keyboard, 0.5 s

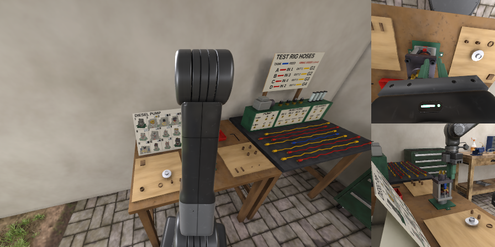R 98 536 520, 0 100 0, -91 0 -42, 20. Base. Camera 700, 0 55 84, 100 0 0

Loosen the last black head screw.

> q6 x20
